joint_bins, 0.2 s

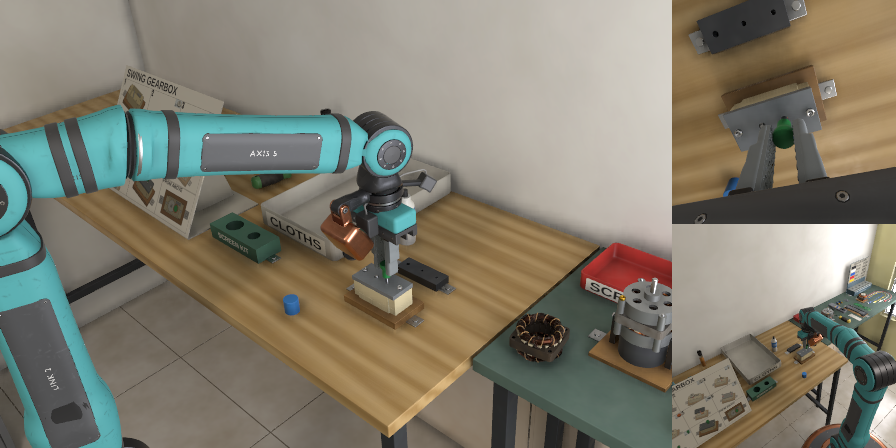R joints 21 -6 111 0 75 165, 549 -185 94, 0 0 -100, -10 -99 0, 18. Camera -139 -850 762, 57 64 -52, 71 -70 -9

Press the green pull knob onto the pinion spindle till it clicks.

128 127 126 128 130 128 1
